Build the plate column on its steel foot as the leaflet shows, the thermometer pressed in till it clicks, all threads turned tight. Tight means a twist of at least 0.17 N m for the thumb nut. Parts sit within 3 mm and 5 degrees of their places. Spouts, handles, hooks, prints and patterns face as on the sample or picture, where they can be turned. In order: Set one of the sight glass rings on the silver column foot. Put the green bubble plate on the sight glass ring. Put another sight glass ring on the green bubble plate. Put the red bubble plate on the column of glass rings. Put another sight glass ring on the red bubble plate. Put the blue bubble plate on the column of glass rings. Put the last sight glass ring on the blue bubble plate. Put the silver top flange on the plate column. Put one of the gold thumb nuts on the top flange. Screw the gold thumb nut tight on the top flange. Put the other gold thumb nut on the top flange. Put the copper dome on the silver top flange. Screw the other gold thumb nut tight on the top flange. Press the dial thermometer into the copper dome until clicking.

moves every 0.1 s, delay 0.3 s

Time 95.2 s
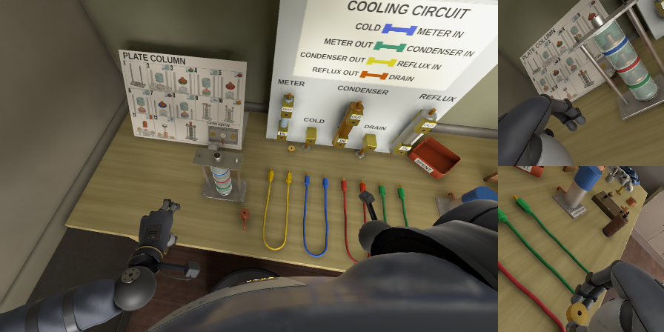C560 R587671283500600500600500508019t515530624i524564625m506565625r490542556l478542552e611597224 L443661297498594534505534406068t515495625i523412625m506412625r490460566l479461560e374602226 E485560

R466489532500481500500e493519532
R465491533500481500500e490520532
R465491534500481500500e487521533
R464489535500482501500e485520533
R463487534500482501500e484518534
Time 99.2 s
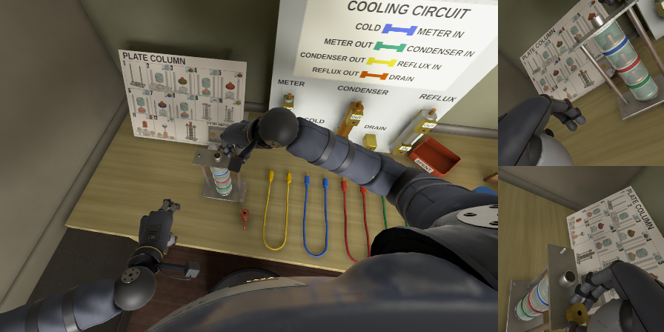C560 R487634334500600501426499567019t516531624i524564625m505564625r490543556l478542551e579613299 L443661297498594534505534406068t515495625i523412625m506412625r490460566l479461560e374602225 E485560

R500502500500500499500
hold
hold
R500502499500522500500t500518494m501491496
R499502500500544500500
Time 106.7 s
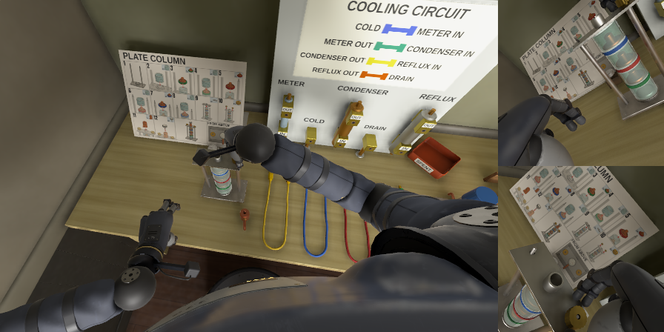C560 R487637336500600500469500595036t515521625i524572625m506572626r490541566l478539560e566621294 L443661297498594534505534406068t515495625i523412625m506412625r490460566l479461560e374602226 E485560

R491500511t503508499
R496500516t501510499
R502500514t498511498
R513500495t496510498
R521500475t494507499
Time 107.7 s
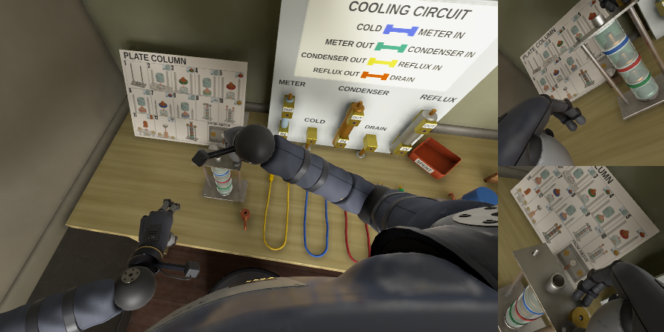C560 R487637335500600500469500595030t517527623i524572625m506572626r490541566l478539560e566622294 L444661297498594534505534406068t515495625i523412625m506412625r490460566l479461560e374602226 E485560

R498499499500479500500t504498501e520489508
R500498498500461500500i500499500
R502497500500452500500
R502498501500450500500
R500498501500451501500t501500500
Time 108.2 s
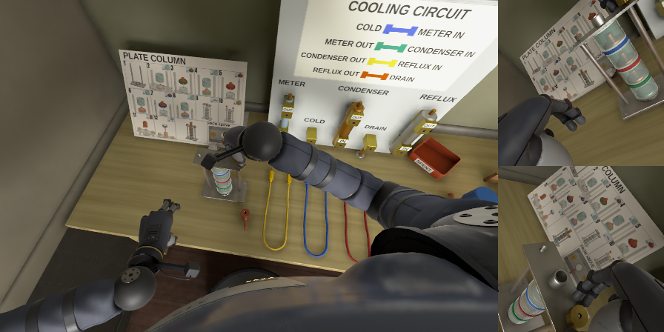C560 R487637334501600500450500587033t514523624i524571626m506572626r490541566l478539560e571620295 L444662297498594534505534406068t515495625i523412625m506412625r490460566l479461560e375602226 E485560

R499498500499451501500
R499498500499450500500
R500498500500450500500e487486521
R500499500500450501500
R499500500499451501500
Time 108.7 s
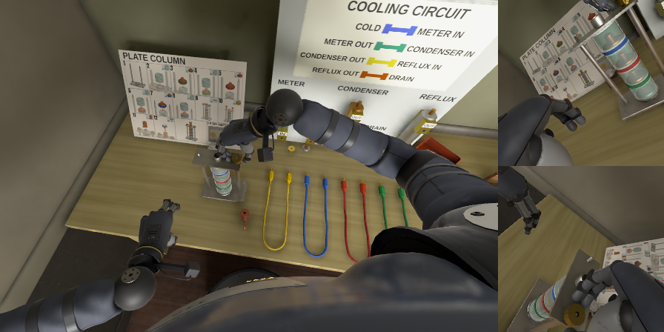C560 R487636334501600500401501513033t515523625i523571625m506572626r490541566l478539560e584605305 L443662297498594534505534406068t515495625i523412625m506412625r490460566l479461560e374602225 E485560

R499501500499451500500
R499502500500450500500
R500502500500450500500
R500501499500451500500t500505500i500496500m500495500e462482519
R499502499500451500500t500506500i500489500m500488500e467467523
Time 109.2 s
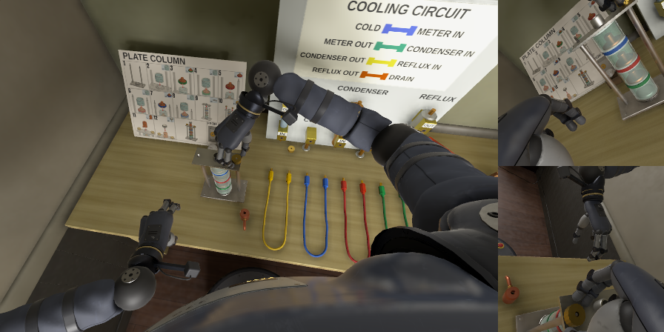C560 R487636334500600500431500428033t515523625i523571625m506572626r490541566l478539560e571599317 L443661297498594534505534406068t515495625i523412625m506412625r490460566l479461560e374602225 E485560

R500502500501454500500m500494500e471460523
R501501501500472500500t500500499i500495500m500494500e482472514
R501500501500490500500t500508498i499497499m500496498l501500499
Rt501522493i498491496m500490495r500500497l501501498
R500501501500504500500t503533487i498485493m499485492l501500497
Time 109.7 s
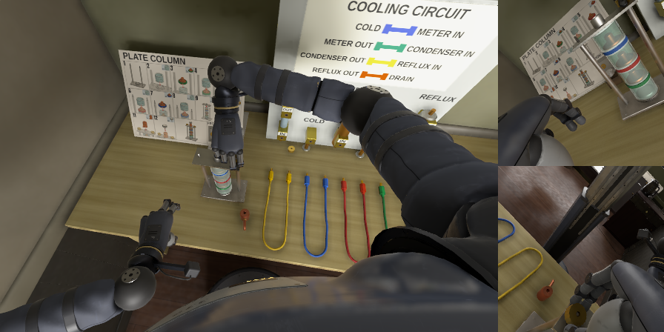C560 R487637334500600500511500401022t516527625i524563626m506564626r490541566l478539560e553586328 L443662297498594534505534406068t515495625i523412625m506412625r490460566l479461560e374603225 E485560

R500501500500522500500t504534486i498483493m499484492r500500497l501500497
R500500500500541500500m499484492r500500497l501500497
R500500500500549500500r500500497
R501500500500550500500r500500497l500500498
R500500500500550500500r500500497l500500498
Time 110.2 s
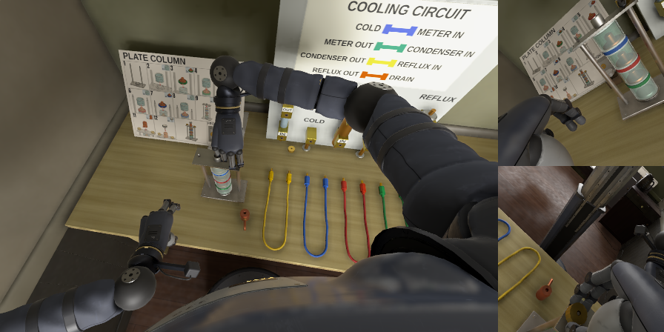C560 R487637334500600500493500400018t515530624i525563625m506562625r490540563l479539557e554584328 L444662297498594534505534406068t515495625i523412625m506412625r490460566l479461560e374602225 E485560

R500500500500550500500
R500500500500550501500r500501497l500501498
R500500500500550501500
R500499499500549500500e526508481
R499499499500548500500t505531487m500485493r500501499l500501499e514526475
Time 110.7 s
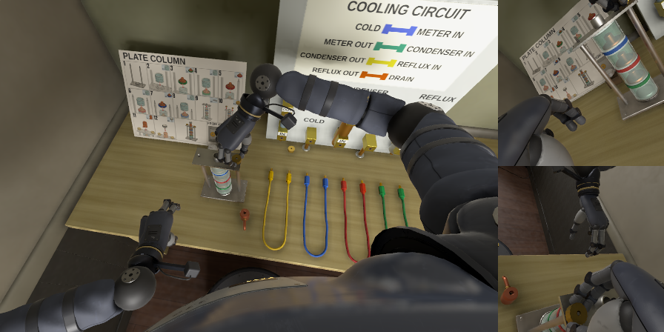C560 R487637334501600500415501448018t515530624i525563625m506562625r490540559l479539553e576589321 L443662297498594534505534406068t515495625i523412625m506412625r490460566l479461560e374602225 E485560

R499500499500549501500e505531475
R500500499500550500500
R499500500500550500500t505530488i496484495r499501499l500501499
R499500500500551500500
R499499500500551500500i497485495m499486494
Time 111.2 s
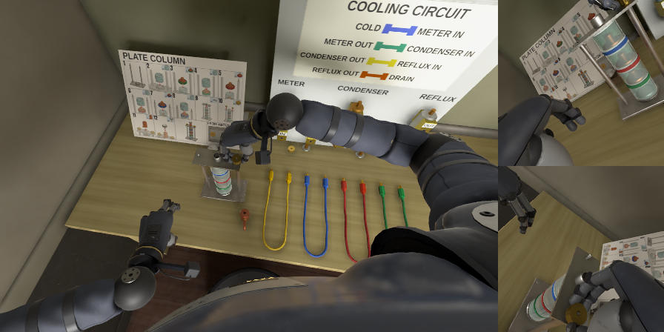C560 R487637334500600500407500536018t515530624i525562625m506562625r490542556l478541551e587598309 L443661297498594534505534406068t515495625i523412625m506412625r490460566l479461560e374602225 E485560

R499500500500551499500t505528489r500501500
R499500500500551499500i498485494m499487494
R499500500500549499500t504526490i497486494
R499499500500532499500t504526491i497487495m500488495
hold
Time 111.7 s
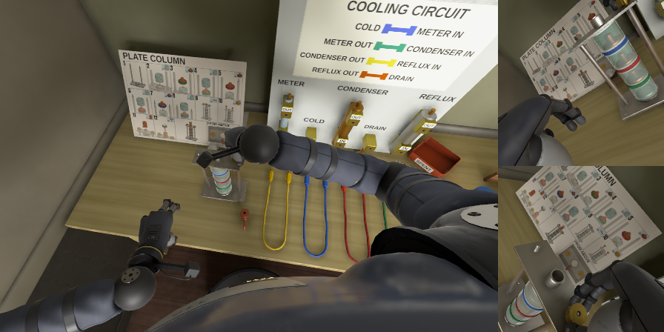C560 R487637334499600500474500597018t515529624i524562625m506562625r490543556l478542550e573613303 L443661297498594534505534406068t515495625i523412625m506412625r490460566l479461560e374602225 E485560

R500499500499502499500t506527490i498486495
hold
Rt504522493i498489497m500490496
Rt501508498i498496499m500496499
Rt499499500i499501500m500501500
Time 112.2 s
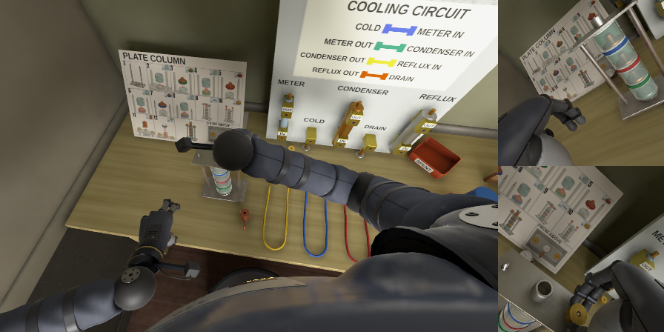C560 R487637334499600500512500599018t515529624i524562625m506562625r490543556l478542550e559619300 L443661297498594534505534406068t515495625i523412625m506412625r490460566l479461560e374602225 E485560

Rt500498500i500502500m500502500
R500500500500498500500t500498500i500503500m500503500
R500500500500492500500t500497500i500504500m500504500
R500500500500485499500t501497500r500499502l500499501
R500500500500471499500t501496500i500504500m500505500r500497504l501498505e530487507
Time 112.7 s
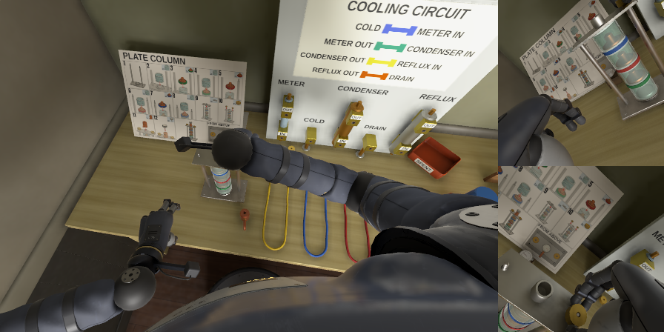C560 R487637334500600500512500599023t514526624i524564625m506565626r490543556l478542550e559619300 L443662297498594534505534406068t515495625i523412625m506412625r490460566l479461560e374602225 E485560

R501499500500457500500t501498500i500503500r500499505l500499504
R502498500500451501500r500499503l500500504
R501497499499449501500i500501500r500500502l501499504
R500497499499449500500r500500502
R500498500500449500500r500500502l501499503
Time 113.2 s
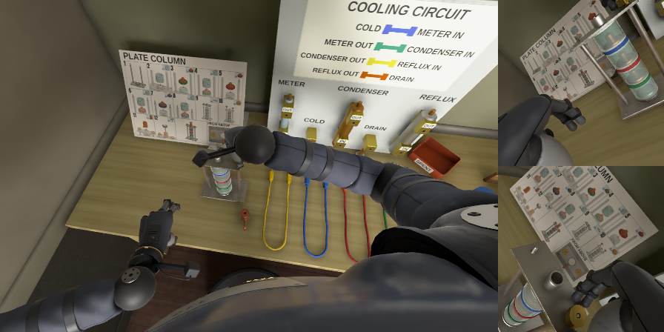C560 R487637334501600500460500592033t515522624i524570625m506571626r490541560l478540555e571614303 L443662297498594534505534406068t515495625i523412625m506412625r490460566l479461560e374602225 E485560

R500499500500449501500r500500502
R500500501499450501500r500500502
R500501501499451501500r500500502
R500502501499450501500t500503500i500497500m500496499r500499502
R499502500499449501500t500511500i500490500m500494499
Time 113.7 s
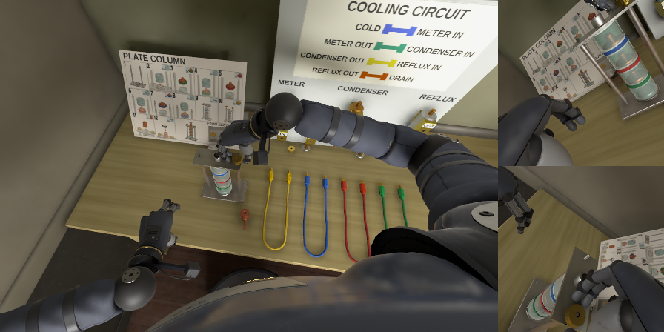C560 R487636334501600500402501521034t515522624i524570625m506571626r490541564l479539559e587598309 L443662297498594534505534406068t515495625i523412625m506412625r490460566l479461560e374603225 E485560

R499502500500450500500i500495500m500494500r500500501
R499501500500466500500t500505500i500494500m500495500
R499500500500486500500t500499499i500498499m500495500
Rt500506498i499496499m500499499
R501501499500501500500t501521494i498491497m500494497r500500498l500500499
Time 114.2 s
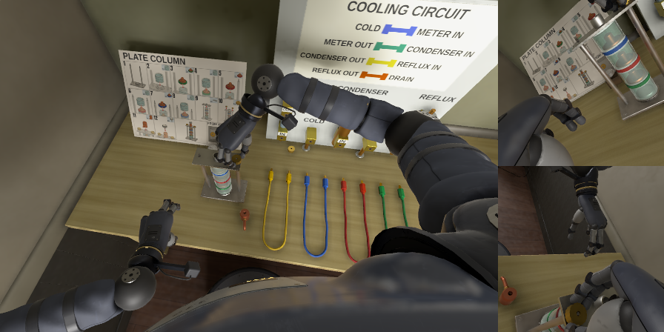C560 R487637334500600500423500436022t516528625i524565626m506565625r490540566l479539559e576593319 L443662297498594534505534406068t515495625i523412625m506412625r490460566l479461560e374603225 E485560

R501501500500516500500t503533488i497485495m499489495r500500497l500500497
R500500500500535500500t504537484i497482493m499485493r500500497l501500497
R500500499500544500500r500500497
R500500499500546500500t506535485r500500497l501501498
R500500499500547500500t508534485r500500497l501500498
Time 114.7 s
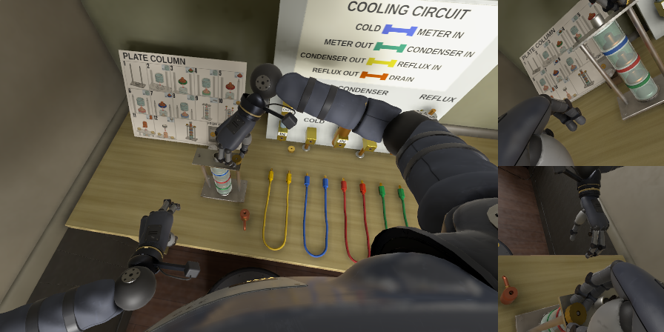C560 R487637334500600500417500445018t514530624i524564625m506563625r490540564l479539557e575593319 L443662297498594534505534406068t515495625i523412625m506412625r490460566l479461560e374603225 E485560

R499500499500547500500t509533486m500487494r500500497l500500498
R499500500501546501500t509531487i498484494r500500497l500500498
R499500500501546500500t509530488i498485495m500488495l500500498
R499499500500547500500t510529488m500489495r500501498l500501498
R499499500500546500500t511528489i497486495
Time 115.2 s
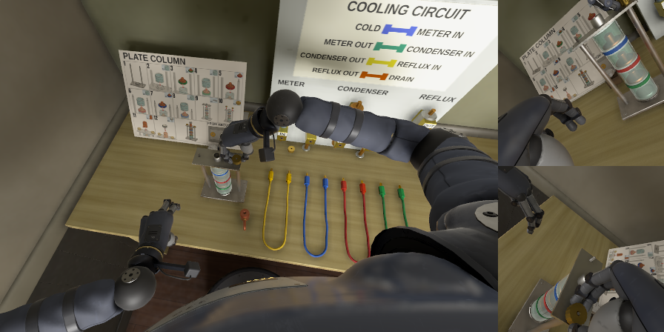C560 R487637334501600499404501528018t511530624i524563625m506563624r490540560l479539554e587596311 L443662297498594534505534406068t515495625i523412625m506412625r490460566l479461560e374602225 E485560

R499499501501532500500t511527490i497488496
R500499502501514500500t512526490r499501499l500501499
hold
R501499502500501499500t514525491i497490497r500501499l500501499
Ri497490496r500502499
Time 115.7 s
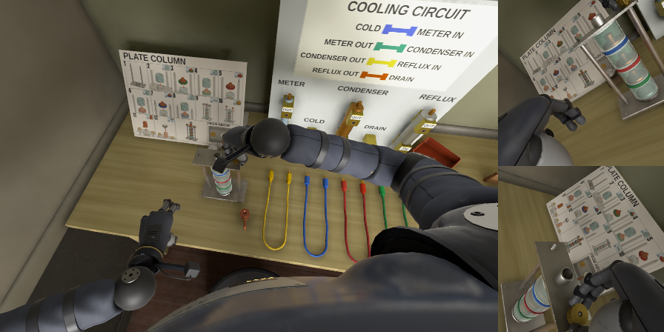C560 R487637334499600500445499583017t510531624i525561625m507565625r490541557l479541552e580608305 L443662297498594534505534406068t515495625i523412625m506412625r490460566l479461560e374603226 E485560

R500499502500501499500
R500500502500511499500
R500500502500525500500
R500500502500532500500t514526490i497489496
R500500502500533499500
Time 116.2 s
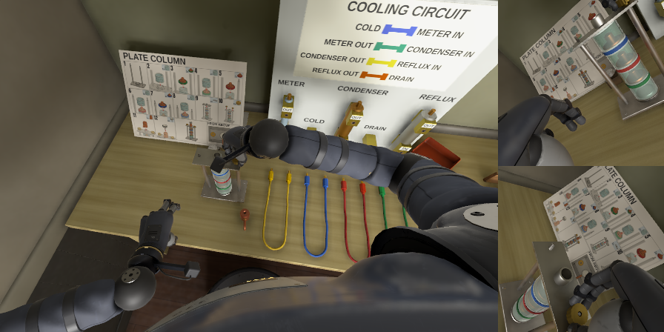C560 R487637334500600500447500585018t512530624i525562625m507565625r490543556l478542551e579608305 L443662297498594534505534406068t515495625i523412625m506412625r490460566l479461560e374603225 E485560

R501500502500523499500t515528489i497488496m498486494
Rt508528489m498485493
Rt494522490m499486494
R506499498t491508497i499492497
Rt494505498i499493497m500490496
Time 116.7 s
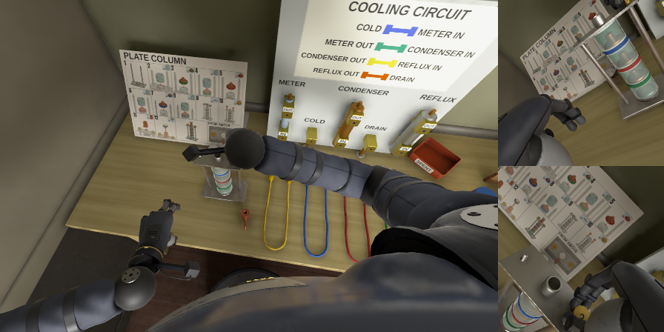C560 R487637334499600500490500600002t528543620i523557624m506564625r490543556l478542551e567616302 L444662297498594534505534406068t515495625i523412625m506412625r490460566l479461560e375603225 E485560

Rt494500501i499496499m500493498r500499501l500499501
R506499497499501499500t491485505i500506501m500502500r500498504l501498505
R506498497t489473507i501513502m500509501r500499506l500499505
R505498497500501498500t489470507i501513501m500511501r500498508l501499507
R505499496t487467506
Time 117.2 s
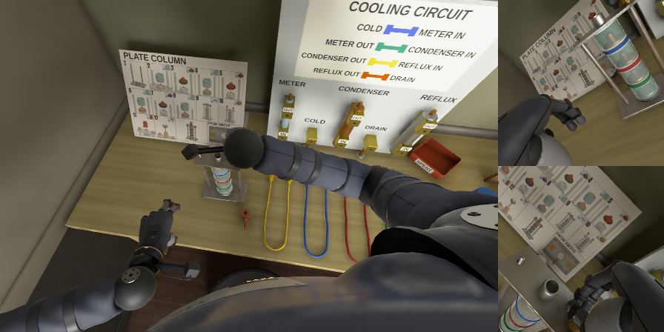C560 R487637335499600501491499600000t528551618i523558624m506561625r490542557l478541551e566616302 L444662296498594534505534406068t515495625i523412625m506412625r490460566l479461560e375602225 E485560

R505502496499500498500t485468504l501499503
R504501499499500499500t487481500r500500501
Rt497501500r500500501
R499499500500500500500t502509500
hold
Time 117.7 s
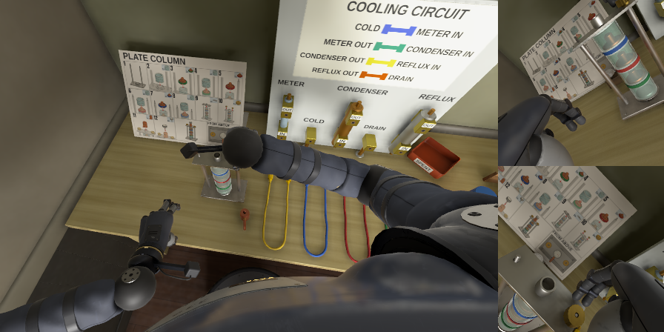C560 R487636335500600501493499600043t514514624i524571625m506572626r490540565l479539559e564616303 L443662297498594534505534406068t515495625i523412625m506412625r490460566l479461560e374603226 E485560

hold
Rt501502500
Rt501502500i500499500m500499500
R499501500500495500500t501503500i500498500m500498500
R499501500500489500500t500501500i500499500m500499500
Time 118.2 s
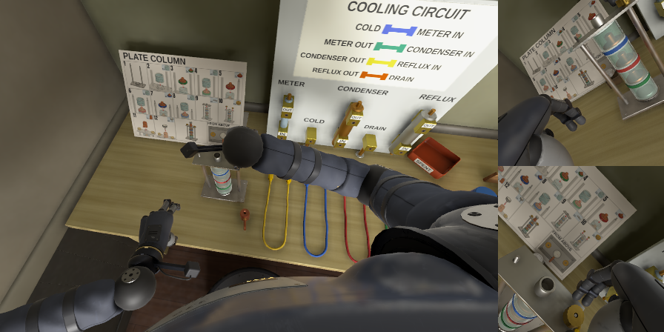C560 R487635334500600500494500600037t514521624i524572625m506573626r490540566l479539559e565616303 L443662297498594534505534406068t515495625i523412625m506412625r490460566l479461560e374603225 E485560

R500501500500485500500
R501501500500485500500i500501500e517491505
R501502500500485500500
R501502500500484500500
R500500500500474500500
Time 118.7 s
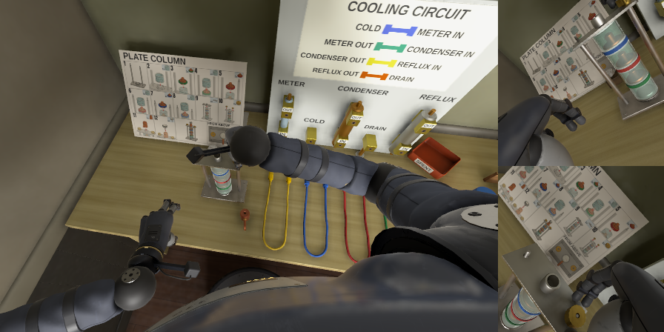C560 R487636334500600500477500597033t515523624i524570625m506571626r490540566l479539559e569615303 L443662297498594534505534406068t515495625i523412625m506412625r490460566l479461560e374603225 E485560

R500498500500462500500
R501497500499455500500
R501498501499453500500
R500499501500453501500
R500500501500454501500
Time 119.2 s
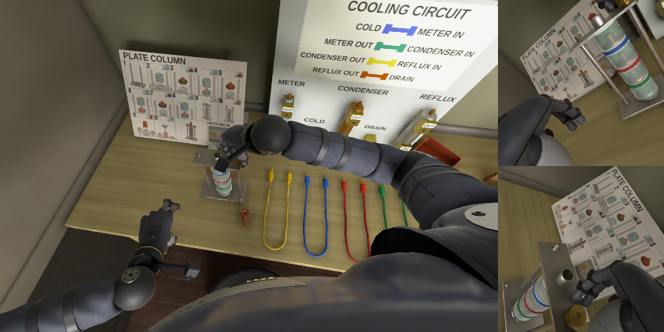C560 R487636334501600500432500573034t515522624i524571625m506571626r490540566l479539559e580607306 L443661297498594534505534406068t515495625i523412625m506412625r490460566l479461560e374602225 E485560

R500502500499454501500
R500502500499454500500t500502500i500497500m500497500
R499502501500453500500t500511500i500489500m500489500
R499502501500454500500t501506499i500497499m500497499r500500499
R499501500499469501500t502518495i499491497m500491496r500500498l500500498
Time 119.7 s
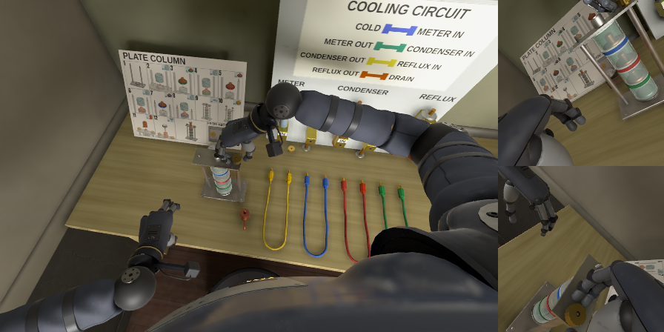C560 R488636334501600500400501495034t515522624i524571625m506571626r490540566l479539559e587594313 L443661297498594534505534406068t515495625i523412625m506412625r490460566l479461560e374602225 E485560

R500500499500487501500t503528489i498486495m499488494r500500497l500500497
Rt502533486i498484495m499486494r500500497l501500497
R500499499500501500500r500500497l501501497
R499499499500515499500i497484495m500487495r500500497
R499500499500531499500t502531487r500500497l500500498
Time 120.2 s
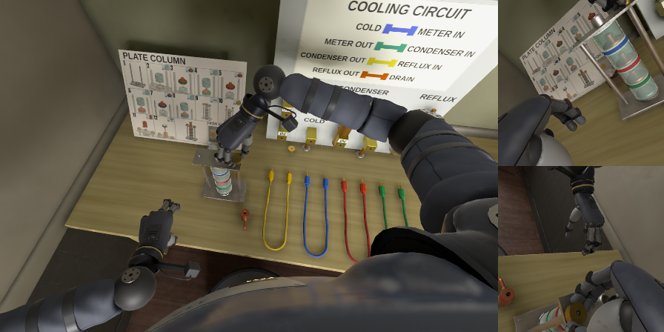C560 R487637334500600500417500444018t516530624i524564625m506563624r490540564l479539557e577592319 L443662296498594534505534406068t515495625i523412625m506412625r490460566l479461560e374602225 E485560

R500499499500539500500i497485495r500500497l500500498
R499499500500540501500
R499499502501528501500t511531487i498487495m500484492r500501498l500501498
R499499502501512501500
Rt515530488m499485493
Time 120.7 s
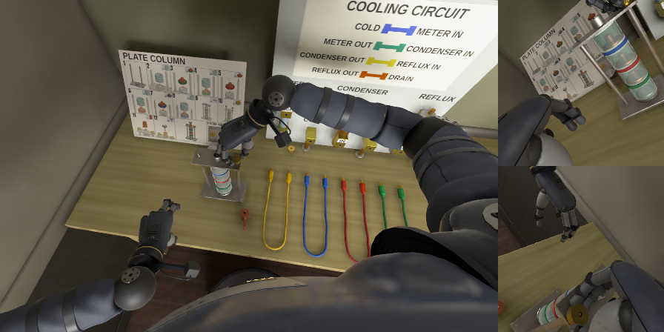C560 R487637334501600499401501485017t508531623i524562625m506565625r490540559l479540553e583593316 L443661297498594534505534406068t515495625i523412625m506412625r490460566l479461560e374602226 E485560

Rr499501499l500501499
Rt513526491i497490497m499488495 Lt500498500i500503500m500502500
Rt506511497i499495498m500495498r500501500 L508501503500505500500t500490500i500505500m500505500
Rt500499500i500500499m501501500r501499501l500499501 L517501506499511500500i500505500
R499499500500501499500t500498500i500501500m501502500 L523501508498515500500t500496500i500505500m500505500
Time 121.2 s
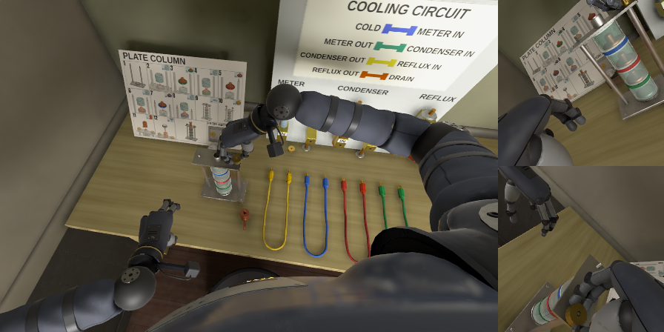C560 R487637334500600500400500502016t508531623i525562625m506563624r490541557l478541552e587593313 L443661297498594534505534406068t515495625i523412625m506412625r490460566l479461560e374602225 E485560

Rt500498500i500503500m501503500 L526500509498517500500t500497500i500505500m500505500e501499519
Rt500497500i500504501m500504500 L527501509498518500500i500502500m500502500e501498522
R501498499t502497500r500500502l501500501 L527502508498518500500t501500500i500501500m500501500e503499522
R501491499t505492501i499507501m499506501l500500502 L530505509498518500500t501496500i500503500m500503500e507502525
R501482500t506494501r499501504l501499505 L535508510498517501500t501488498i500507499m500507498r500499498l500500498e512505530
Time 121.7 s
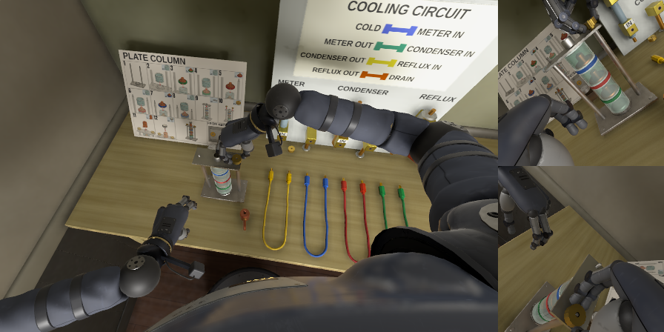C560 R487637334500600500400500503023t507528623i525565624m508566624r491540558l478540552e587593313 L454662300506595531483532407051t515486625i523420625m506420625r490460566l479461560e375603231 E485560

R507480505502498501500t505496501r499500504 L540511512498517501500t500498500i500501500m500501500r500500501l500501500e518508535
R515483510504496501500t503499500i499502500r500499503l500499504 L544514513498518501500t499504500r500500501l500500501e522508538
R528488516507496501500r500500502 L544515513498518501500l500500501e524505540
R539493520510496502500r500500502l500500502 L542515513498518501500e525501541
R544505519512496503500t501500500 L533513510499517501500t500501500e521495537
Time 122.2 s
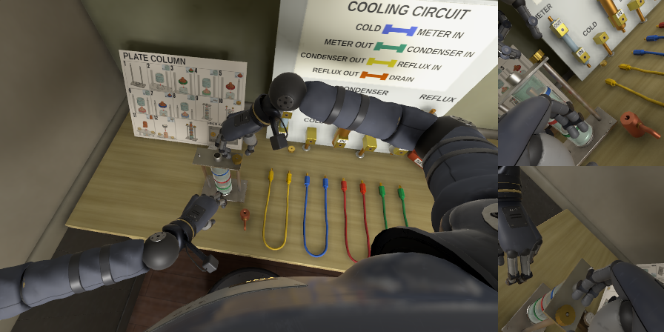C560 R489630336500600503400500501037t513520624i524572626m507572625r490540563l479539557e588591314 L474667306514596524452528417041t515480624i523424625m506424625r490460566l479461559e380605247 E485560

R543517517513497504500r500500502 L523510507499516501500
R539527516513498503500 L512506504499511500500
R535533516513499503500
R532536517513500503500
R530538518513500503500 L499500499500500500500
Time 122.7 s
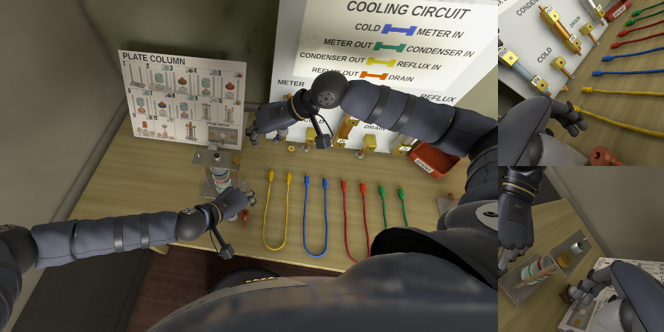C560 R510632346494597523400495494038t515520624i524573626m507572625r490540566l479539560e604584304 L492674311518597517428524435048t515485624i523422625m506422625r490460566l478461560e392604267 E485560

R529539519513500503500
R528539520512500503500 L500500500
R526539521513500503500
R524539520514500503500
R521540518514501503500
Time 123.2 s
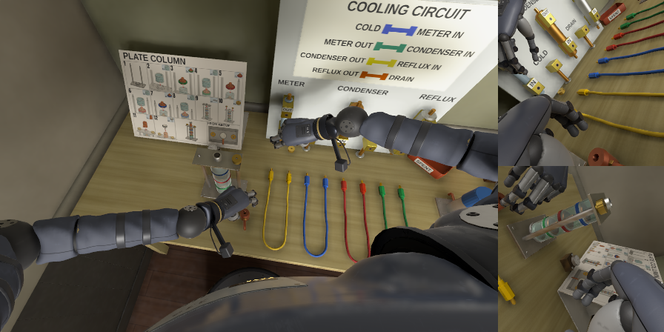C560 R527652357488588545401491492038t515520624i524573626m507572625r490540566l479539560e613583293 L492674311518597516427524436048t515485624i523422625m506422625r490460566l478461560e393603269 E485560

R518540517514501503500
R514538512514501502500
R509534507513501502500
R504522502509500501500
R501509500504500500500
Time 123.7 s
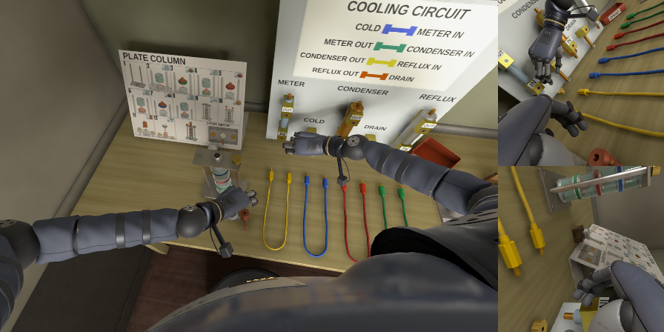C560 R538673368484574565401487491038t515520624i524573626m507572625r490540566l479539560e608601283 L492674311518597516427524436048t515485624i523422625m506422625r490460566l478461560e393603269 E485560

hold
R499499500501500500500
hold
hold
hold
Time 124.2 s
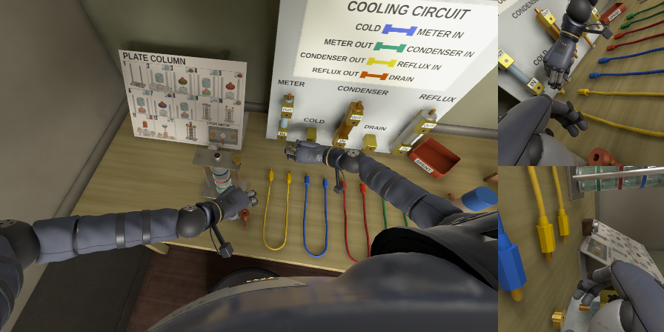C560 R540681369483567573401486490038t515520624i524573626m507572625r490540566l479539560e599614274 L492674311518597516427524436048t515485624i523422625m506422625r490460566l478461560e393603269 E485560

hold
hold
R499499500
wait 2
R499505505
R498511511
R497513513
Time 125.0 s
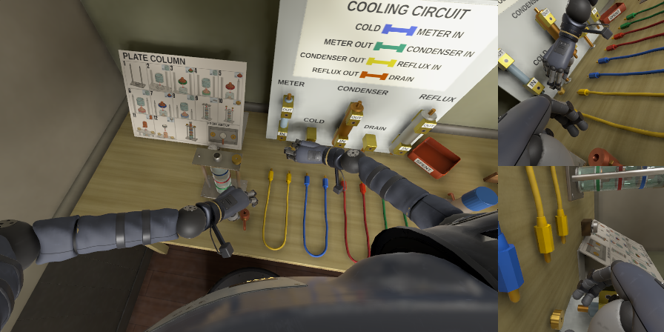C560 R540680369483566573401486490038t515520624i524573626m507572625r490540566l479539560e599614274 L492674311518597516427524436048t515485624i523422625m506422625r490460566l478461560e393603269 E485560

R496512513
R497511512
R498509510e489503512
R499505506
hold
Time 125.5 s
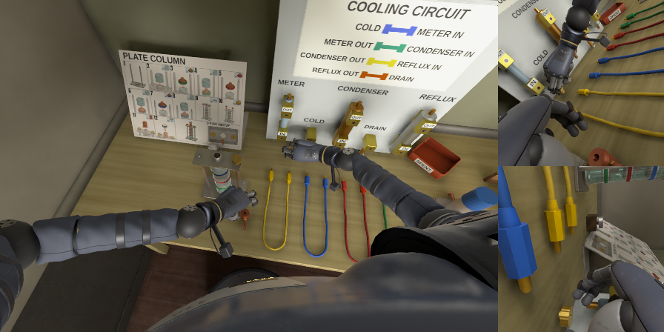C560 R539685374483566573401486490038t515520624i524573626m507572625r490540566l479539560e592617278 L492674311518597516427524436048t515485624i523422625m506422625r490460566l478461560e393603269 E485560

hold
Rt500504500i500495500m500496500
Ri500494500m500495500
Rt500504500i500494500m500495500
Rt500504500m500496500
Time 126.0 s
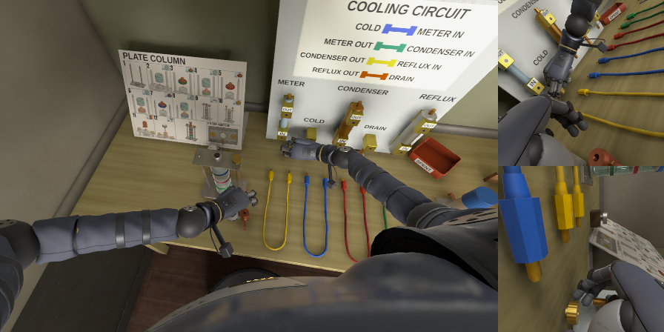C560 R538688377483566573401486490037t515520624i524573626m507572625r490540566l479539560e589618281 L492674311518597516427524436048t515485624i523422625m506422625r490460566l478461560e393603269 E485560

hold
Rt500501500i500498500
Rt500505499i500496499m500497499r500500499l500500499
Rt501511497i499494498m499495498r500500497l500500497
Rt501512497i499492498m499494498l501500497
Rt501509498m500497499r500500497
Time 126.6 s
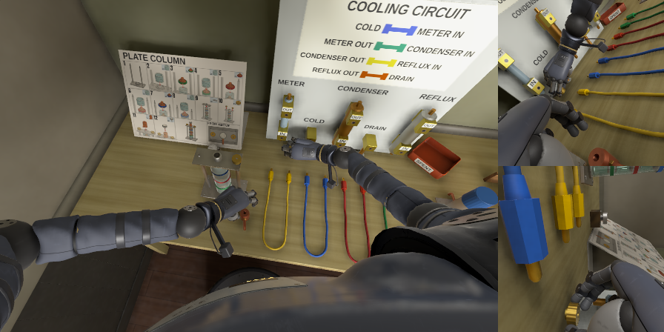C560 R538688377483566573401486490025t515526624i524566626m507565625r490540566l479539560e589618281 L492674311518597516427524436048t515485624i523422625m506422625r490460566l478461560e393603269 E485560

Rt501507499r500500497l501501498
Rt501505499i499493498r500500497l501500498
R499500498t501503500i499495499m500501501r500500497l500500498
R497500492t501502500i499496499m500502501l500500498
R495500484t502501500r500501499l500501499
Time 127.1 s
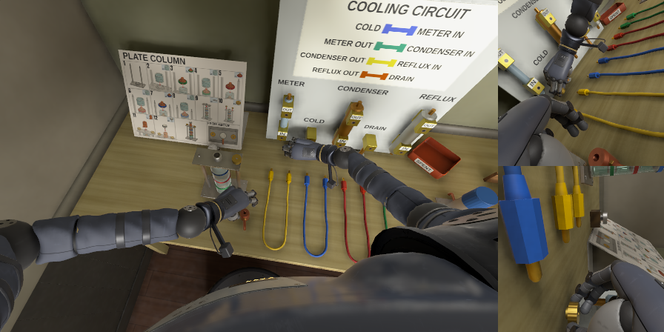C560 R538688377483566573401486490018t515529624i524565626m506560623r490540562l479539556e589618281 L492674311518597516427524436048t515485624i523422625m506422625r490460566l478461560e393603269 E485560

R494500479t502501500m500503501r499502500l500501500
R494500478t501500500i500497500r499501501l500500502
R494500478r500500502
R493500478i500498499r500500503l500499502
R494500479l500499502
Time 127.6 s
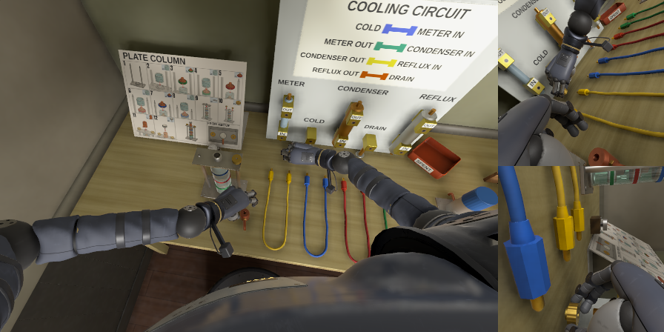C560 R537688373483566573401486490021t515527624i523565626m506561624r491540559l479540554e592618276 L492674311518597516427524436048t515485624i523422625m506422625r490460566l478461560e393603269 E485560

R495500481t500501500i500499500r500500501l500500501
R497500489i500500501r500500499l500500499
Rt500499500i500501501m500501500l500501499
Rt500498500i500502500m500502500
Rt500496500i500503500m500504500
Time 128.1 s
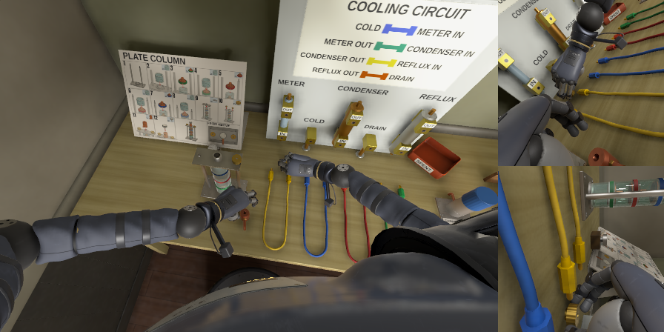C560 R533688361484566573401486490023t515526625i524564625m506563625r490541563l478539557e596618268 L492674311518597516427524436048t515485624i523422625m506422625r490460566l478461560e393603269 E485560

Rt500495500i500505500m500505500
Rt500495500i500510499m500508500r500500502l500500501
Rt500498500i500507499l501499503
Ri500503500r500500502
Rr500500502l501499502
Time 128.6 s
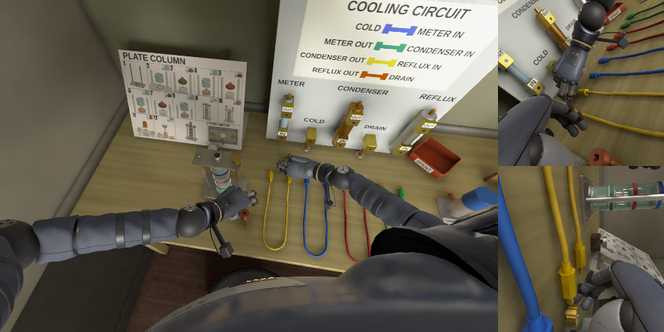C560 R533688359483566573401486490031t515522625i524568626m506567625r490541562l478540556e596618267 L492674311518597516427524436048t515485624i523422625m506422625r490460566l478461560e393603269 E485560

Ri500499500r500500502
Rl500500501
R499499500499500500500
R498497500492499498500e513484521
R498496501486499496500
R500496503483499495500
